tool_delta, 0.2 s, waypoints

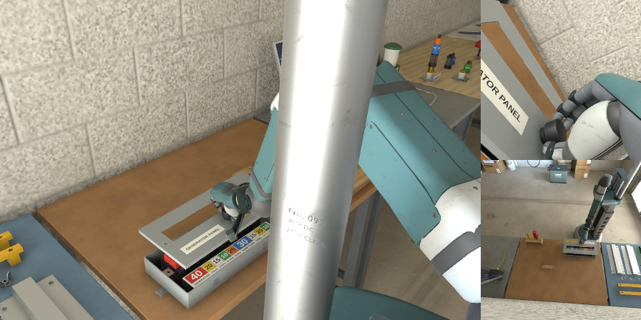R -18 632 831, 7 89 44, -68 -29 68, 23, tips 13 28 124, 21 67 125, 4 67 125. Base. Camera 1588, 1 50 86, 100 -2 0

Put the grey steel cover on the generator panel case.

R519480538499501501486t503519495i500487496m501493497 B500500500
